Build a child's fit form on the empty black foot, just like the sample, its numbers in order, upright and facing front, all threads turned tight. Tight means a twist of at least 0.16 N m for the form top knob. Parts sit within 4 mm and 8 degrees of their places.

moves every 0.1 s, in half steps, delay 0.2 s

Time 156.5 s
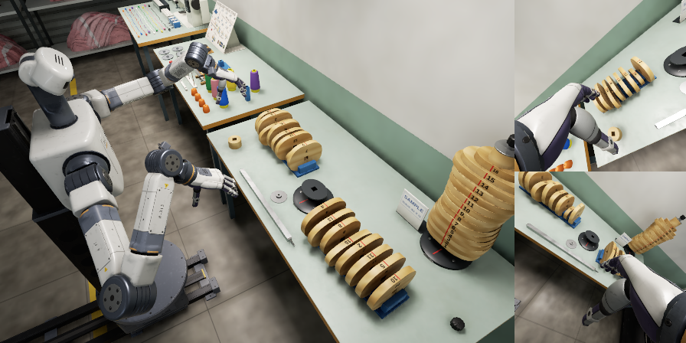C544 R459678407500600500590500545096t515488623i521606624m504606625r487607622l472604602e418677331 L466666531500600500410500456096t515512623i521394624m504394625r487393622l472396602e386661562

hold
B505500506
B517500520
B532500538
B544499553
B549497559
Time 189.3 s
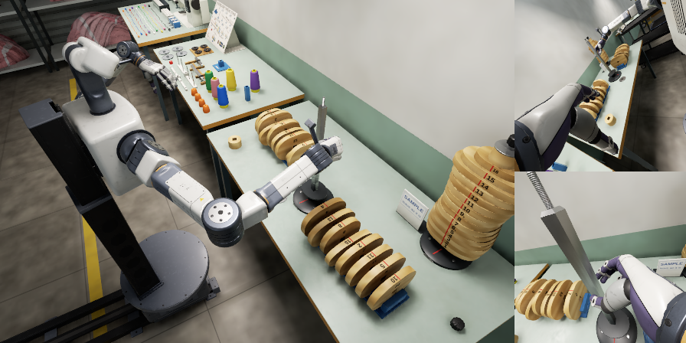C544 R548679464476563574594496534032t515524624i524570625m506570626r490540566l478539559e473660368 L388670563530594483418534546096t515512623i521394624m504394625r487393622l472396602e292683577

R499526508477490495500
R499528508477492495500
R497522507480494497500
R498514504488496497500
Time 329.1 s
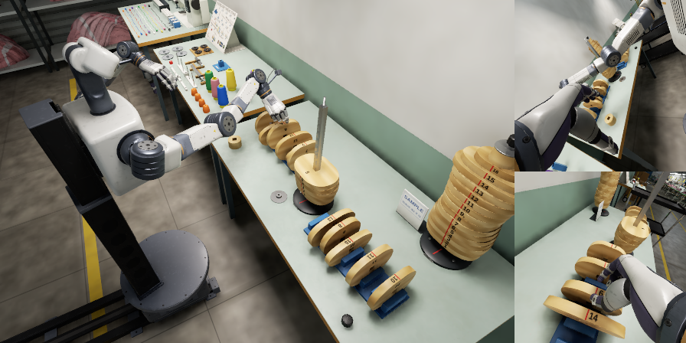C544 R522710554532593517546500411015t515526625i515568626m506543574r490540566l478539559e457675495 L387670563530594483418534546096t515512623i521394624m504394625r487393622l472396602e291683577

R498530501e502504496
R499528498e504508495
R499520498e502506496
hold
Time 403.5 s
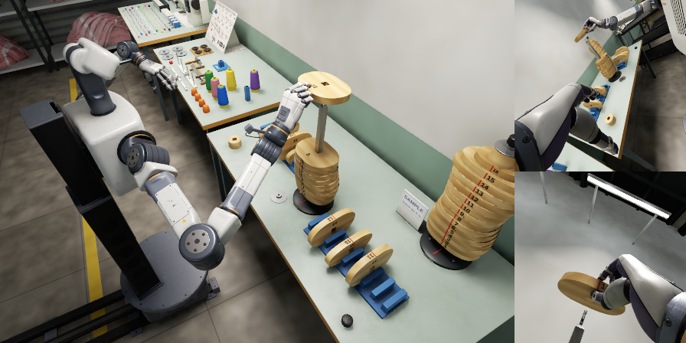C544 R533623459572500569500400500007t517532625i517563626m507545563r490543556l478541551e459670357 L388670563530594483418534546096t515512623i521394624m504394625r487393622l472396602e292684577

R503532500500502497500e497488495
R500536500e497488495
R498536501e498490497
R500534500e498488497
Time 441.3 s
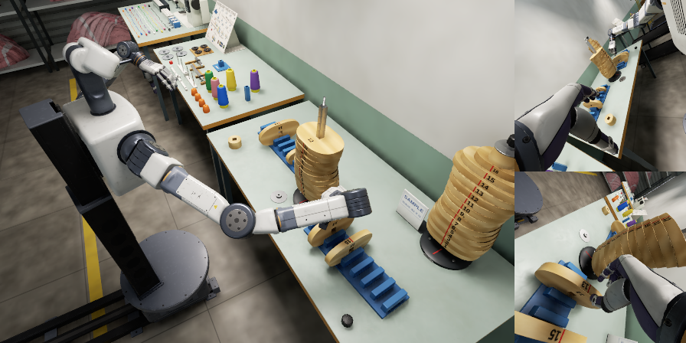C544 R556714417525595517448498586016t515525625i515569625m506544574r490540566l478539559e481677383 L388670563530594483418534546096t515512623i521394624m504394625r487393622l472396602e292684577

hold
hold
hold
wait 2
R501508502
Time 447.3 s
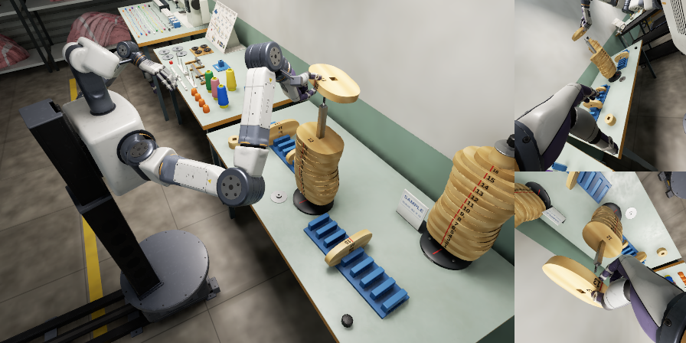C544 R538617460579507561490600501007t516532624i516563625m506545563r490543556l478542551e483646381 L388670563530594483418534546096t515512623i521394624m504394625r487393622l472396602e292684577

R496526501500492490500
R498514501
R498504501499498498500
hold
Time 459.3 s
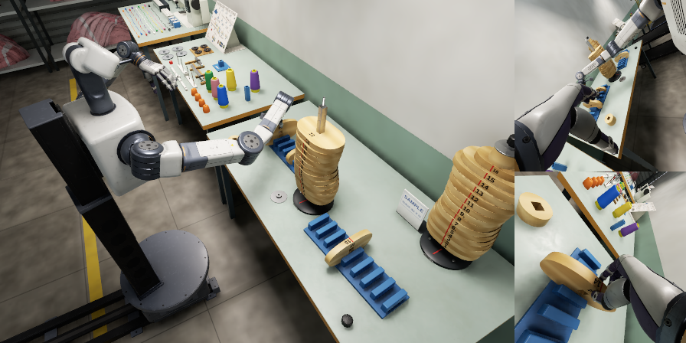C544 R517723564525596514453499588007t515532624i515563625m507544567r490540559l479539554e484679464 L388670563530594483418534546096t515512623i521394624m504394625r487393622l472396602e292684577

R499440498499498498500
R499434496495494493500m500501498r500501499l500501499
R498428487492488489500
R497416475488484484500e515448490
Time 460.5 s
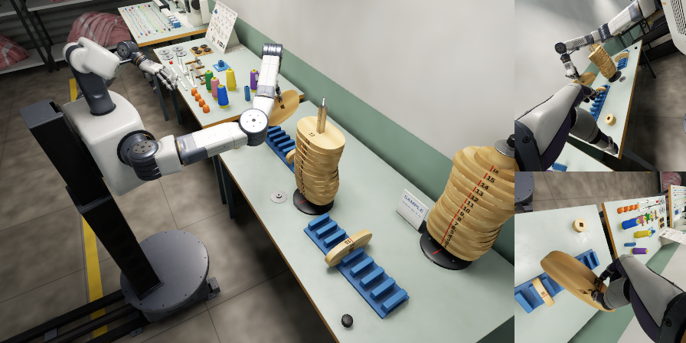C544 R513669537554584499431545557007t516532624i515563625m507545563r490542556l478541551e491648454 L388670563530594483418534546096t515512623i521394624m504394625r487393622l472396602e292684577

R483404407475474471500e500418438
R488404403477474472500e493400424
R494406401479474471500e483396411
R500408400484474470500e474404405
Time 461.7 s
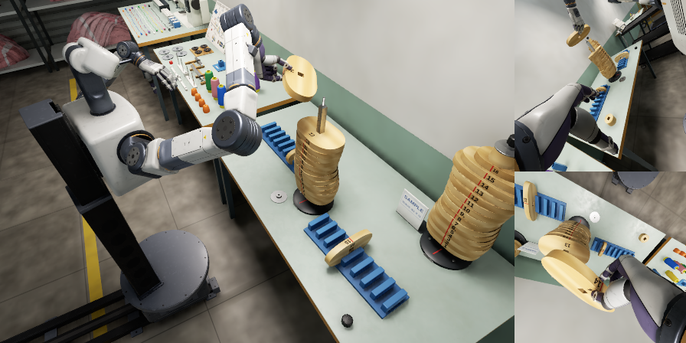C544 R521614477589531532465594505007t516532624i515563625m507545563r490542556l478541551e483620398 L388670563530594483418534546096t515512623i521394624m504394625r487393622l472396602e292684577

R555498439504464470500
R553520447504466470500
R543538460500470473500t500520493i504479492r500501500
R529548475498476477500
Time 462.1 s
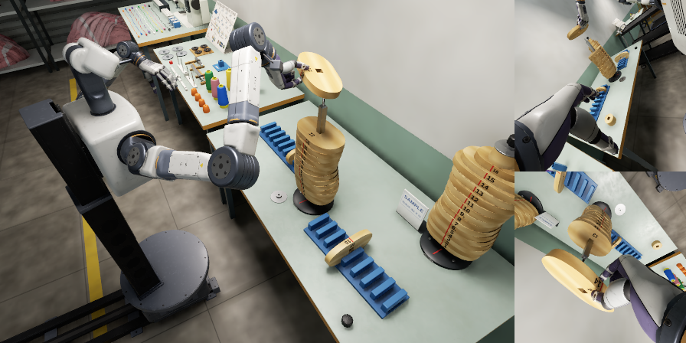C544 R533612464583511555486599502007t516532624i515563625m507545563r490542556l478541551e480634381 L388670563530594483418534546096t515512623i521394624m504394625r487393622l472396602e292684577

R513546488497482482500
R505536497499490488500
R500522500498496494500
hold
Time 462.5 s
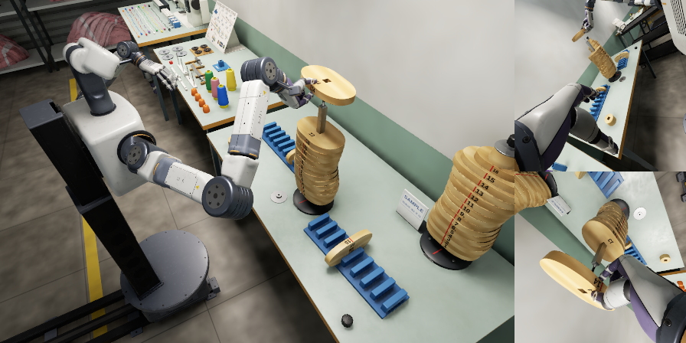C544 R537621461575501566499600500007t516532624i516563625m507545563r490543556l478541551e476644372 L388670563530594483418534546096t515512623i521394624m504394625r487393622l472396602e292684577

R500500500
hold
hold
R500498500502498499500
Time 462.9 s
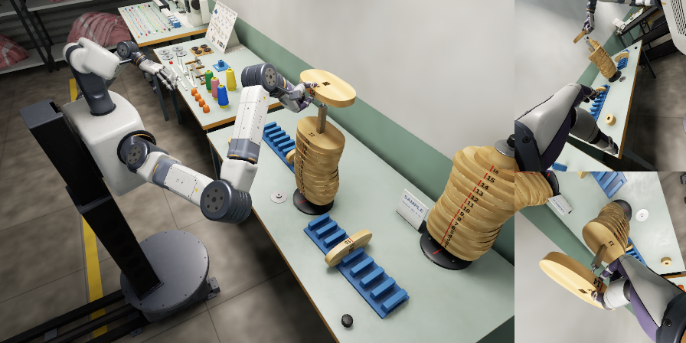C544 R537623461575501567500600499007t516532624i516563625m507545563r490543556l478541551e476645372 L388670563530594483418534546096t515512623i521394624m504394625r487393622l472396602e292684577

hold
R499500498
hold
hold
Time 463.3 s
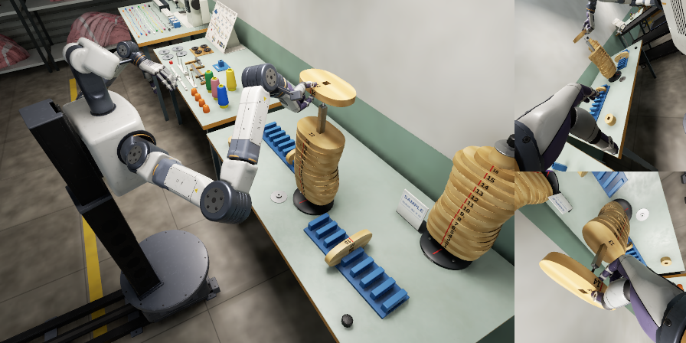C544 R537623461574500567500600500007t515532624i516563625m507545563r490543556l478541551e476645372 L388670563530594483418534546096t515512623i521394624m504394625r487393622l472396602e292684577

hold
R498508501500502500500
R498520501498502501500
R498528501500500503500
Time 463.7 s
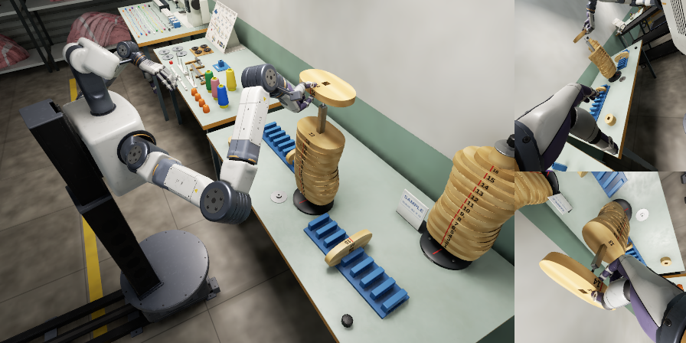C544 R537623461574500567500600500007t515532624i516563625m507545563r490543556l478541551e476645372 L388670563530594483418534546096t515512623i521394624m504394625r487393622l472396602e292684577

R497532500500500503500
R497534500
R498534501
R500534500
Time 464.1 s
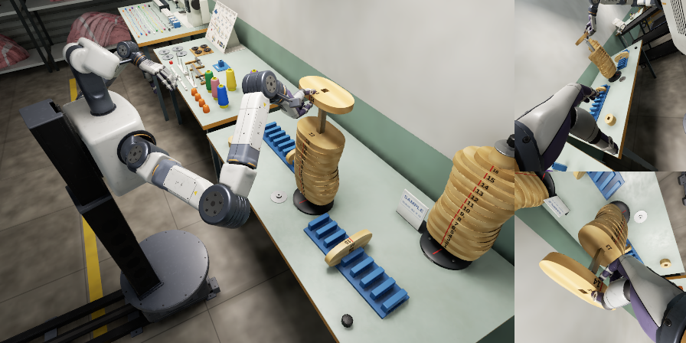C544 R537630461575502566498600499007t515532624i516563625m507545563r490543556l478541551e474648370 L388670563530594483418534546096t515512623i521394624m504394625r487393622l472396602e292684577

R500534500
R499530498
R499522498
R498514501t502520493
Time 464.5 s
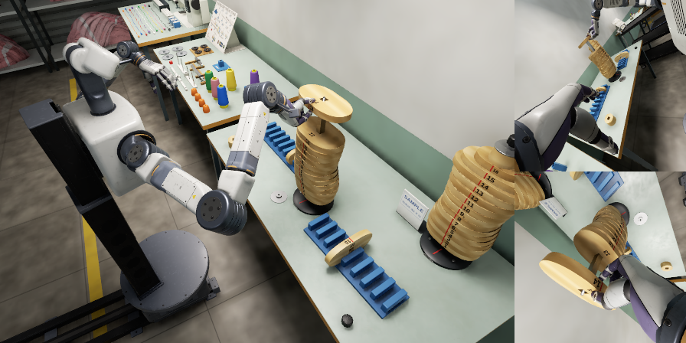C544 R537638461575502566498600499007t515532624i516563625m507545563r490543556l478541551e472650367 L388670563530594483418534546096t515512623i521394624m504394625r487393622l472396602e292684577

hold
hold
hold
R499498498500500500500
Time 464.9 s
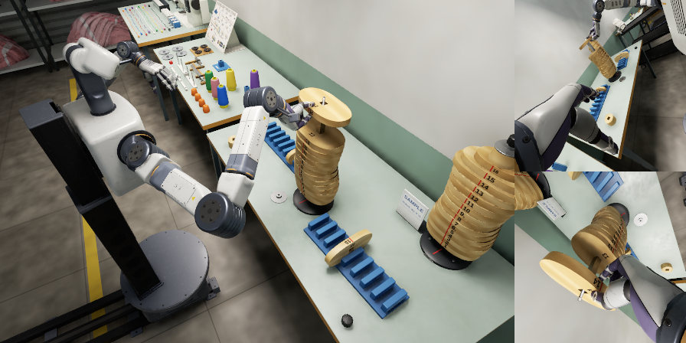C544 R537640461575502567498600499007t516532624i516563625m507545563r490543556l478541551e472651367 L388670563530594483418534546096t515512623i521394624m504394625r487393622l472396602e292684577

hold
R500498500
hold
R500500500
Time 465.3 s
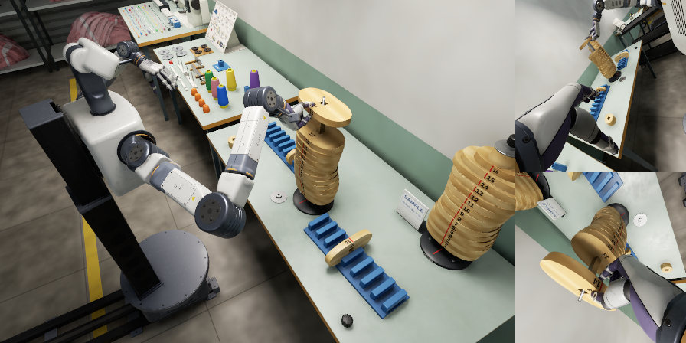C544 R537639461575503567498600499007t516532624i516563625m507545563r490543556l478541551e472651367 L388670563530594483418534546096t515512623i521394624m504394625r487393622l472396602e292684577

R500510500
R499524498
R499542498
R500556500
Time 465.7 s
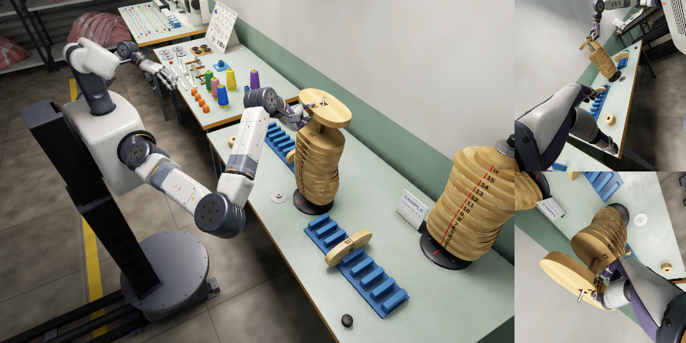C544 R537642461575502566498600499007t516532624i516563625m507545563r490543556l478541551e471652366 L388670563530594483418534546096t515512623i521394624m504394625r487393622l472396602e292684577

R500556500
R497548500500498500500
R499538498
R500526500
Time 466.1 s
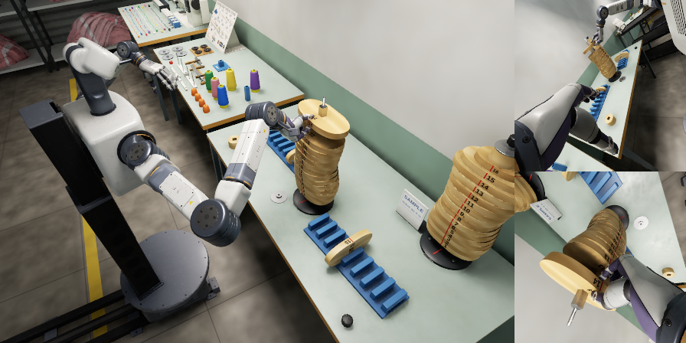C544 R537653461574502567498600499007t516532624i516563625m507545563r490543556l478541551e468655363 L388670563530594483418534546096t515512623i521394624m504394625r487393622l472396602e292684577

R498512501
hold
hold
R500500500501500502500t501516495i501485495
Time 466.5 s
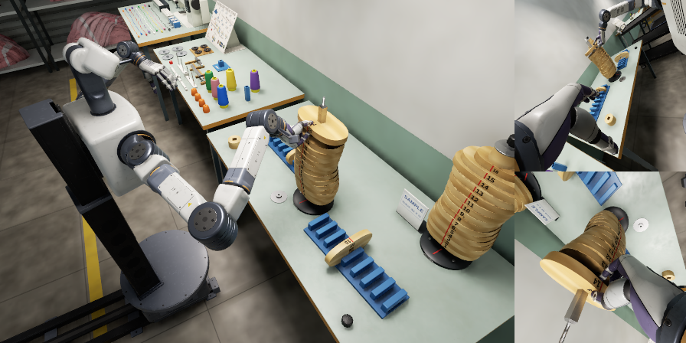C544 R537657461574503567498600499007t516532624i516563625m507545563r490543556l478541551e467655362 L388670563530594483418534546096t515512623i521394624m504394625r487393622l472396602e292684577

Rt500505499i500495499
Rt500499500i500501500
Rt500497500i501503500
Rt500496500i501504500
hold
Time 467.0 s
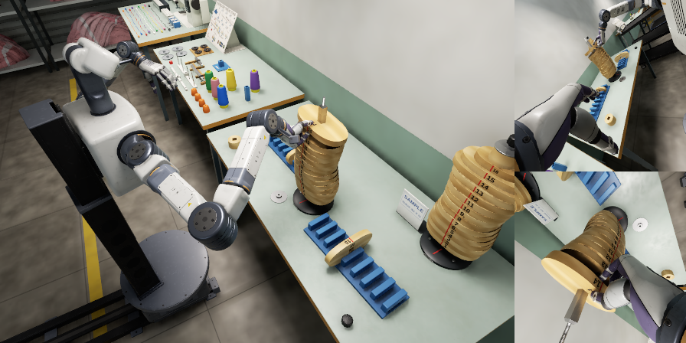C544 R537657461574503567497600499009t516530625i516565625m507545563r490543556l478541551e467655362 L387670563530594483418534546096t515512623i521394624m504394625r487393622l472396602e292684577

hold
Ri500503500
Ri500504500
hold
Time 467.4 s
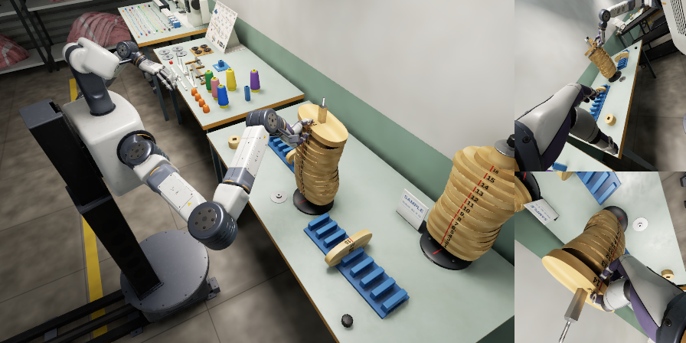C544 R536656461574503567497600499014t516527625i516566625m507545563r490543556l478541551e468655362 L387670563530594483418534546096t515512623i521394624m504394625r487393622l472396602e292684577

Ri500505500
hold
R500504497
R491506494i500506501
R480506490
R473504483
R468502483
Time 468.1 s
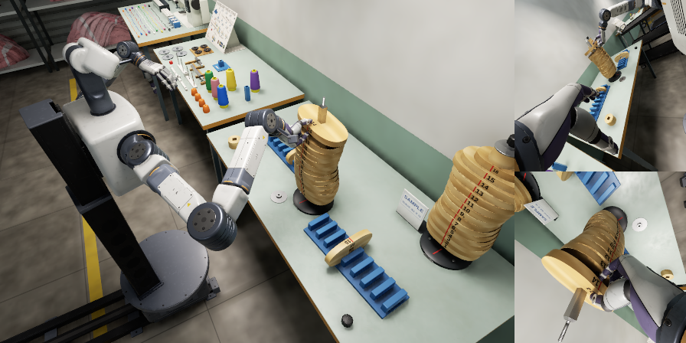C544 R534657460574503567497600499015t516527625i517568625m507545563r490543556l478541551e466656361 L387670563530594483418534546096t515512623i521394624m504394625r487393622l472396602e292684577

R472500488507504500500
R477500492516510501500t500498500i500496500m500499503r500499502l500499501
R480502490527520503500i499495500m500499507r500499504l500499503e474520481
R479504488536528506500t499499500m500499507l501498506e476522487
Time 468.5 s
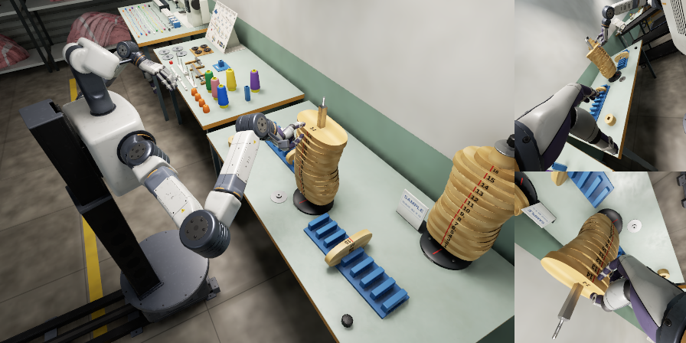C544 R529657457576499564497600505016t516527625i516572626m507544564r490542556l478541551e462658358 L387670563530594483418534546096t515512623i521394624m504394625r487393622l472396602e292684577

R484504484541536513500m499500506r500499506
R490506480546542519500m499500502
R497512475546544524500m500500502r500499504l500500503
R504514470546544526500m500500502r500500502l500500502
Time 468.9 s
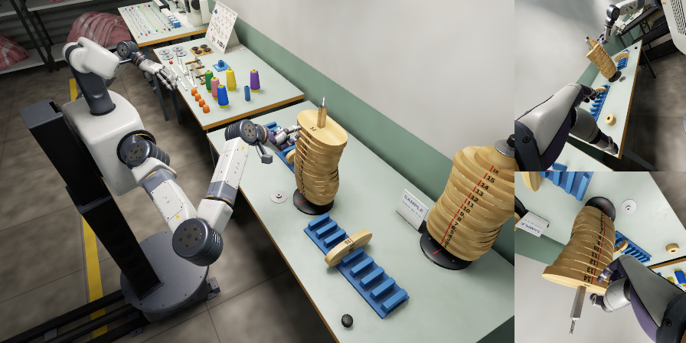C544 R526657453591491541494593535015t515526625i516568626m506543572r490541563l479539557e457662355 L387670563530594483418534546096t515512623i521394624m504394625r487393622l472396602e292684577

R510516466547542528500m500500502r500500502l500500502
R515520462548540530500i499500500
R519524457550540528500m500500501e483518493
R521528453551538527500e477526492
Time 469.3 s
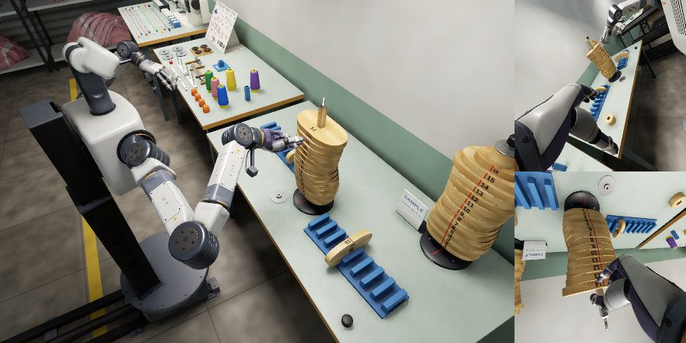C544 R528661444600502509493573567015t515526625i515568626m506543574r490541566l478539559e455663354 L388670563530594483418534546096t515512623i521394624m504394625r487393622l472396602e292684577

R523530449552538524500e471528486
R525534445553538523500e465530486
R527538444556536519500e463530490
R528540443554536518500e459538487
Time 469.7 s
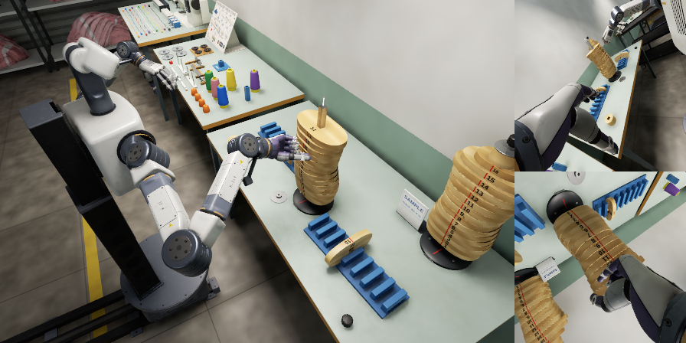C544 R533669433596522485505541591015t515526625i515568626m506543574r490541566l478539559e449669351 L388670563530594483418534546096t515512623i521394624m504394625r487393622l472396602e292684577

R527542441555538515500
R529542440555540512500
R530548439554540511500e467550502
R530548442555540508500e473558510
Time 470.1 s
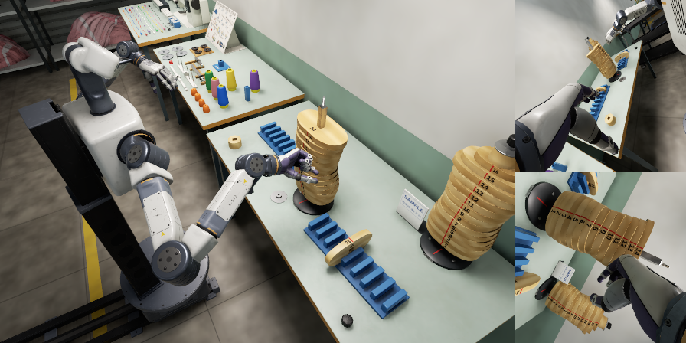C544 R538678420586542472529504596015t515526625i515568626m506543574r490541566l478539559e441677349 L388670563530594483418534546096t515512623i521394624m504394625r487393622l472396602e292684577

R531548444553542506500e477566516
R531546444552544504500e483570524
R530546446550546504500e490574534
R530548449550546504500e496572540
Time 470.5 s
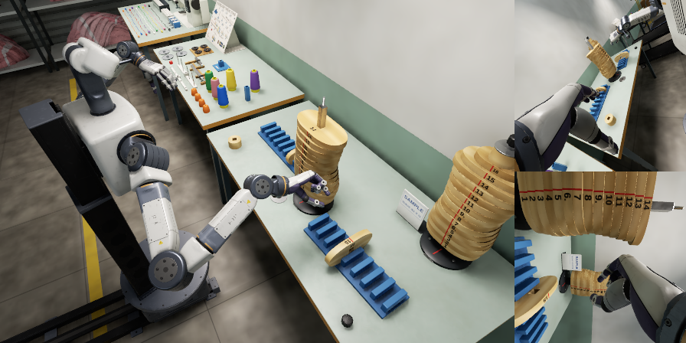C544 R545689407574559467557470577015t515526625i515568626m506543574r490541566l478539559e436691353 L387670563530594483418534546096t515512623i521394624m504394625r487393622l472396602e292684577

R531546454548548502500e505548531
R531544458547550504500e514518517
R532540462547552504500e527498510
R533540467544552503500e538484505
